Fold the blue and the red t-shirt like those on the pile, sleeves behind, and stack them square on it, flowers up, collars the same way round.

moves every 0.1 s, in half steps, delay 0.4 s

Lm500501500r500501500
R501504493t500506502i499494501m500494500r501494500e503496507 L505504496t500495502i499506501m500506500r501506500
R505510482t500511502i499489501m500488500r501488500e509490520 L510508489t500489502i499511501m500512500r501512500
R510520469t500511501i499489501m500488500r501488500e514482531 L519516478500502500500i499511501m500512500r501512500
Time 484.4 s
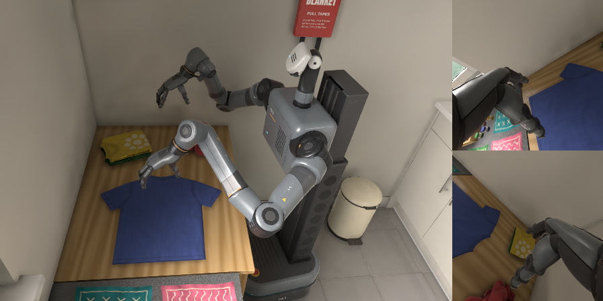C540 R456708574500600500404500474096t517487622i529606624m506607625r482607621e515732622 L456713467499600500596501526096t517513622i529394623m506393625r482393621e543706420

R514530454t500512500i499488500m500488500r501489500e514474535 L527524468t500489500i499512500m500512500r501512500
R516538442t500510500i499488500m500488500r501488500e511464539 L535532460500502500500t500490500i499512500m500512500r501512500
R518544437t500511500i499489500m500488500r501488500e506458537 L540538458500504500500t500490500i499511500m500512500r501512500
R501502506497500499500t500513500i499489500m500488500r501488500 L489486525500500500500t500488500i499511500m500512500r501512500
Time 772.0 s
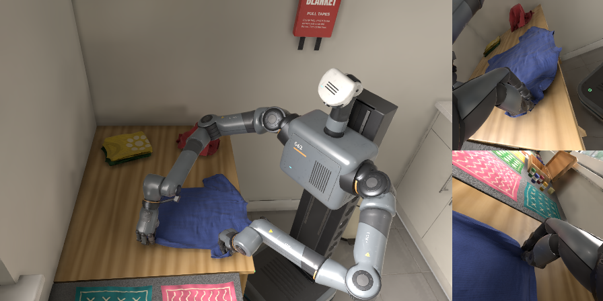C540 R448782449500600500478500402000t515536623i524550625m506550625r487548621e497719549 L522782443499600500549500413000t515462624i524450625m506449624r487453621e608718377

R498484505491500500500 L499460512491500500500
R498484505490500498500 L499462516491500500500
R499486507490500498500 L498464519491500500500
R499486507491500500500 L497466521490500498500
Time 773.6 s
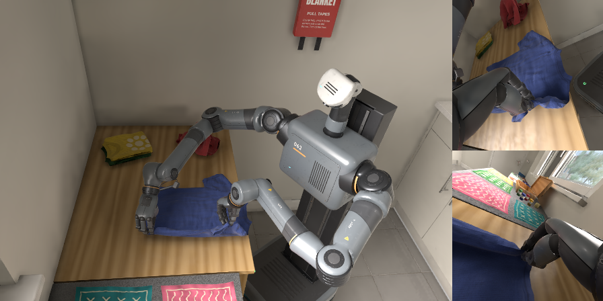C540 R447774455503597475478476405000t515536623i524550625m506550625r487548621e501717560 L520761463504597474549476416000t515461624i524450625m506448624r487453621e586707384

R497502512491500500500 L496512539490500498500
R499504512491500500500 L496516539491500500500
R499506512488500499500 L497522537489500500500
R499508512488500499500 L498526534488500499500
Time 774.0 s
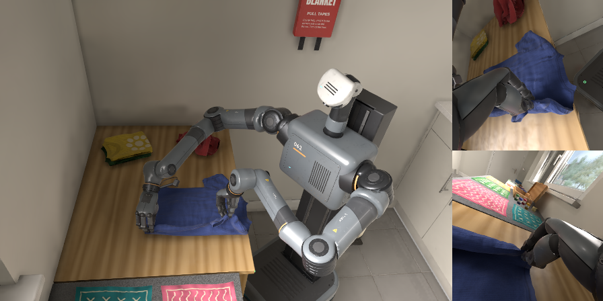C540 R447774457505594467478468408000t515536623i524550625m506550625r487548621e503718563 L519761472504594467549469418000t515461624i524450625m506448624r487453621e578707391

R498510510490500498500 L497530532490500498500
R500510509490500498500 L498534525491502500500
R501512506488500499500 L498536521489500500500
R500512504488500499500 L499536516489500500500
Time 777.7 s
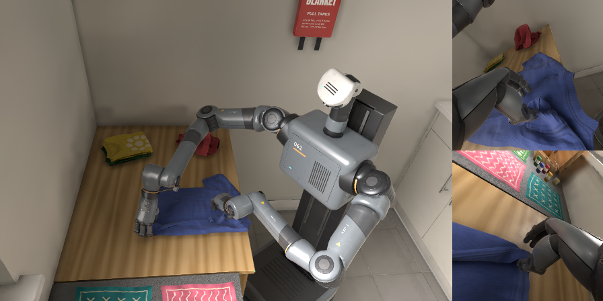C540 R446777460498599514478513403040t517518624i526575625m506575625r485575621e495711554 L516776484498599514549513414040t517481624i526425624m506425625r485425621e588723391

R505504526506490499500 L485504524508508503500
R506504532506492499500 L484504532506508504500
R502504534504494500500 L485504535
R499502538 L487504539502502499500
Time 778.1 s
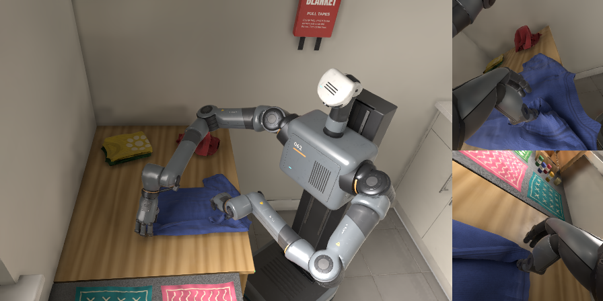C540 R446777462499599515481515403040t517518624i526575625m506575625r485575621e495711554 L515776486498599516548515413040t517482624i526425624m506425625r485425621e587723392

R499500538 L488502541
R498500538 L489502543
R498502538 L490502542
R497500537 L490500542
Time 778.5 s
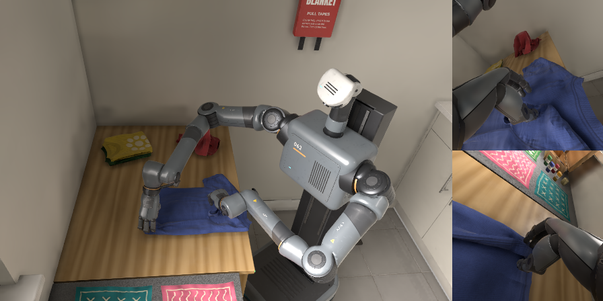C540 R447778468497598519487519403040t517518624i526575625m506575625r485575621e496709557 L511777492497598520543519412040t517482624i526425624m506425625r485425621e583724396

R499498536 L490500542
R500496533497502499500 L493498538496498502500
R501494530496504500500 L496492530494496501500
R503480525491506500500 L497482523491494500500
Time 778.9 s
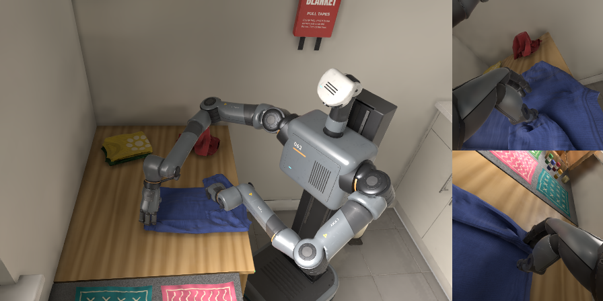C540 R447778477497598519487519403040t517518624i526575625m506575625r485575621e498706563 L509778502498598520543519412040t517482624i526425624m506425625r485425621e578726403

R504468523491508500500 L498470519490494498500
R504462518491508500500 L500464513490494498500
R504462514491506500500 L500462509490494498500
R504468509494506501500 L498468505493496499500
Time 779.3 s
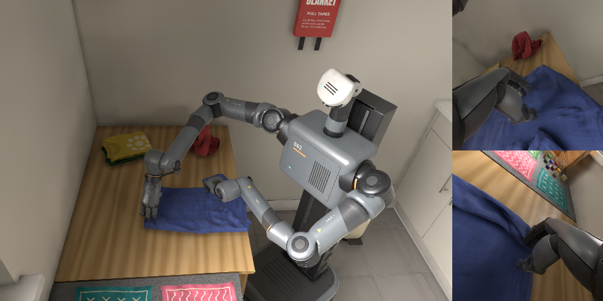C540 R446778484498598517485517402040t517518624i526575625m506575624r485575621e501702568 L507777510498598518544517412040t517482624i526425624m506425625r485425621e574727410

R504478505497504499500 L499476503496498500500
R503488501
R500496500 L502496499
hold
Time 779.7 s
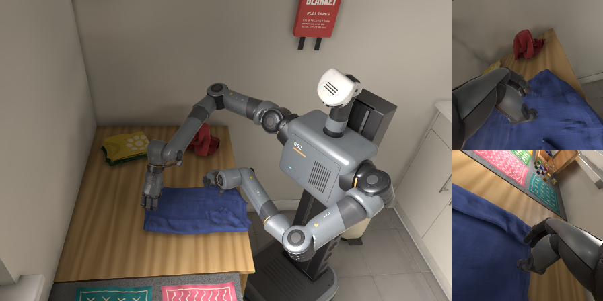C540 R447770488499599510480510402040t517518624i526575625m506575624r485575621e504695574 L507770513499599511548510413040t517482624i526425624m506425625r485425621e570723413

hold
R501500502 L503496488
R503498501 L507494473497498499500
R504498500498498501500 L510490454495496498500
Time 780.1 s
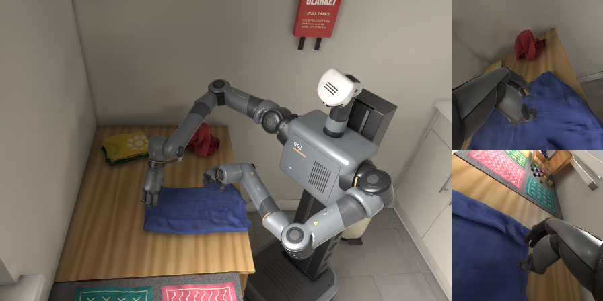C540 R448767489499600509479509403040t517518624i526575625m506575624r485575621e505692575 L507767513499600509549508413040t517482624i526425624m506425625r485425621e569722413

R507498501 L512486440493496499500
R512498503500496500500 L513486428493496499500e524478445
R515496504499496498500 L512486420493496499500
R515496504497496499500 L510486416493496499500
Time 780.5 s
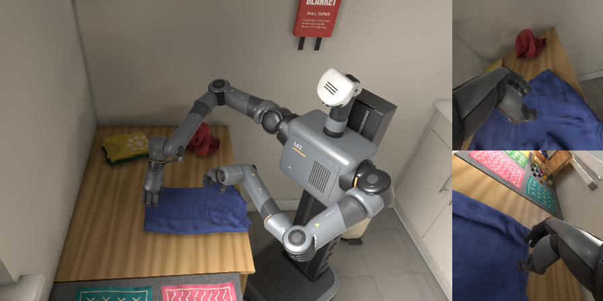C540 R448767489499600509479508403040t517518624i526575625m506575624r485575621e505692575 L508766509499600507550507414040t517481624i526425624m506425625r485425621e570721411

R517496503498496501500 L506486416495496498500
R520496504498494501500 L499488415497494497500
R523496507497494499500 L490490415497494499500
R526496508499494498500 L479490415498494501500
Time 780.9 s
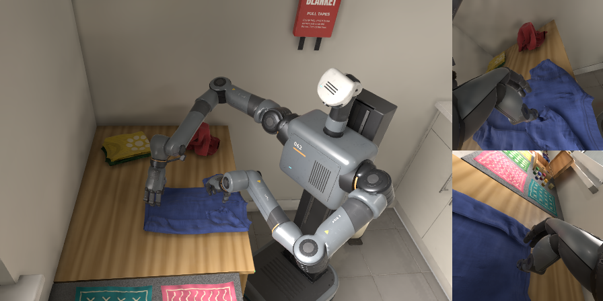C540 R450766490499600508481507402040t517518624i526575625m506575624r485575621e506690576 L510763492499600502553502415040t517481624i526425624m506425625r485425621e576717400

R527492507497492499500 L471492417500494500500
R533492509497490499500 L462492421499494498500
R537494509497490499500 L454492428499496498500
R543492511497490497500 L445494433500496500500
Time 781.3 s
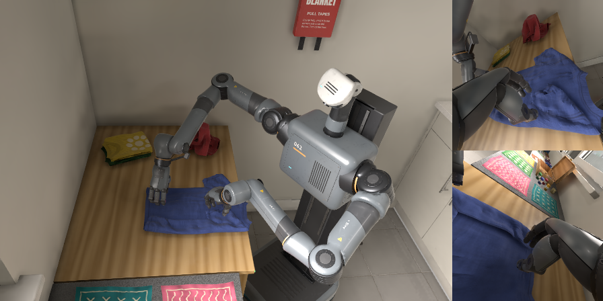C540 R455766491499600506486506401040t517518624i526575625m506575624r485575621e508686578 L510760474500600500557500417040t517481624i526425624m506425625r485425621e584714389

R543492513495488498500 L441496437500496500500
R541492512496488500500 L443498447
R537492509497490499500 L450500457
R530494508497492499500 L460500465
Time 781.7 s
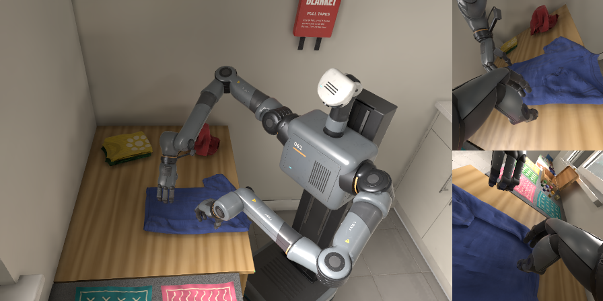C540 R463764493499600504493504400040t517518624i526575625m506575624r485575621e510679580 L501759457500600500560500420040t517481624i526425624m506425625r485425621e587710385

R520496506499494498500 L472498477
R511498504 L486500489
hold
hold
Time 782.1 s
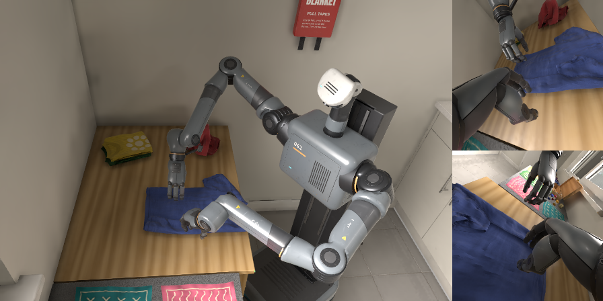C540 R471762495499600501501501400040t517518624i526575625m506575624r485575621e514668579 L489758446501600500561500421040t517481624i526425624m506425625r485425621e583709387

hold
hold
R501500497
L501500497 B500500499
R501500497 L501500497500498500500 B500500497
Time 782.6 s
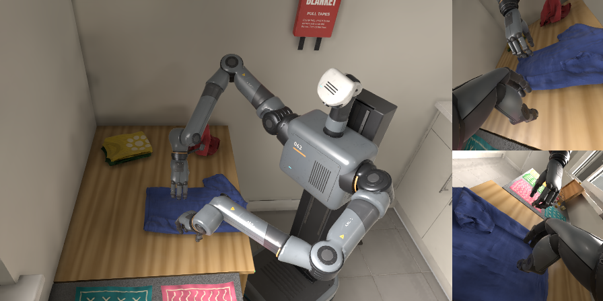C540 R473762496500600500503500400040t517518624i526575625m506575624r485575621e515665578 L486758443500600500561500421040t517481624i526425624m506425625r485425621e582709389

R499500498 L501500497 B500500496
R498500496500498500500 L501500497 B499500495
R499498494 L500500496 B499500494
R499498492500498500500 L501498493500498500500 B499500493
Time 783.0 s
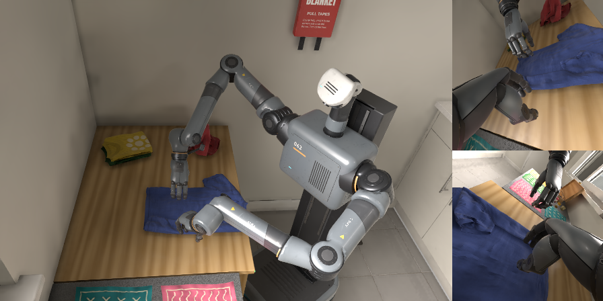C540 R473762496500600501502501400040t517518624i526575625m506575624r485575621e515665579 L486758443500600500561500421040t517481624i526425624m506425625r485425621e582709389

R500500489 L504498489 B499500492
R499500487498498501500 L505500487500498500500 B499500491
R500498485498496501500 L504500485500496500500 B499500490
R498500481500496500500 L503500483e508492490 B499500489
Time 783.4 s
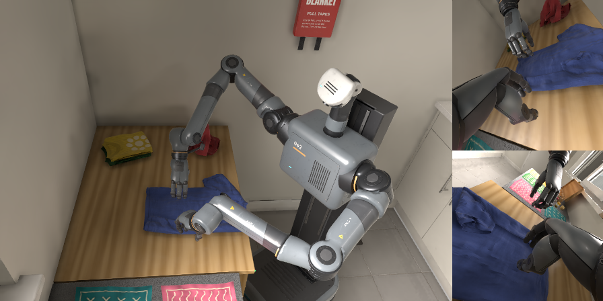C540 R473762497500600501502501400040t517518624i526575625m506575624r485575621e515667580 L486758444500600500560500420040t517481624i526425624m506425625r485425621e581709389

R498500481500496500500 L506500484500496500500 B499500489
R499500478500496500500 L507500481500496500500 B499500488
R498500477500496500500 L507500477500496500500 B499500487
R498500477500496500500 L507500477500496500500 B499500487
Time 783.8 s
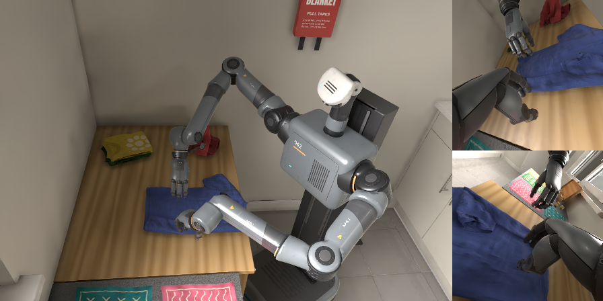C540 R473762498500600500501500400040t517518624i526575625m506575624r485575621e517670584 L486758445500600500560500420040t517481624i526425624m506425625r485425621e580709388

R497500475500496500500 L507500477500494500500 B499500486
R498500472500494500500 L507500477500494500500 B498500485
R498500472500494500500 L507500473500494500500 B498500483
R498498470500494500500 L509500472500494500500 B498500483
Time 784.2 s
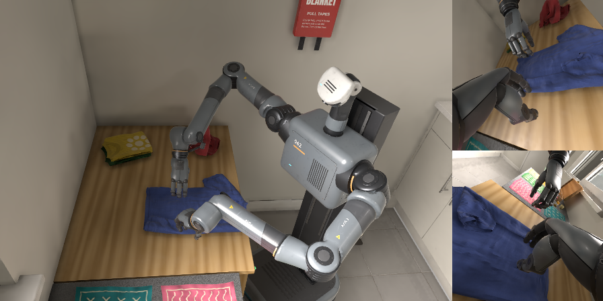C540 R473762499500600500501500400040t517518624i526575625m506575624r485575621e518678588 L485758446500600500559500420040t517481624i526425624m506425625r485425621e579708387

R497498469500494500500 L509498472500494500500 B499500482
R497500464500494500500 L509500467500494500500 B498500482
R497502464500494500500 L508500465500494500500 B498500481
R499500463498492501500 L511500466500492500500 B498500481
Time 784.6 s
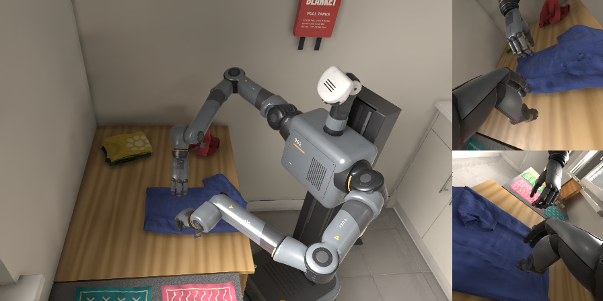C540 R473762500500600500500500400040t517518624i526575625m506575624r485575621e520686591 L485758447500600500559500419040t517481624i526425624m506425625r485425621e578708386

R498498461498492501500 L513500466500492500500 B498500479
R495500460500492500500 L510500465499492498500 B498500479
R495500460500492500500 L509500463499492498500 B498500478
R496500458500492500500 L510500460500492500500 B498500478
